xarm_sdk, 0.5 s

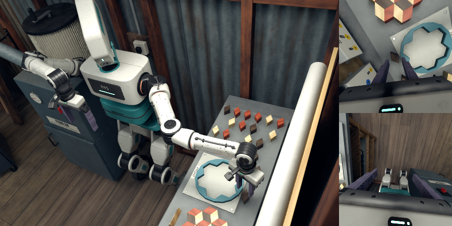R 370 42 1175, 0 0 -100, 0 -100 0, 128. L 284 747 949, -1 0 -100, -31 -95 1, 46. Base. Camera 877 923 2073, -55 -43 -71, -47 87 -16
right.set_servo_cartesian([370.0, 42.3, 1174.5, -179.8, -0.1, 0.0])
right.set_gripper_position(850)
left.set_servo_cartesian([283.9, 746.9, 948.8, 179.7, 0.4, -18.0])
left.set_gripper_position(304)
base.move(0.0, 0.0, 0.0)

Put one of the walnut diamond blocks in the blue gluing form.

right.set_servo_cartesian([370.0, 42.1, 1174.4, -179.9, -0.1, 0.0])
left.set_servo_cartesian([285.0, 749.2, 933.0, 180.0, 0.0, -18.5])
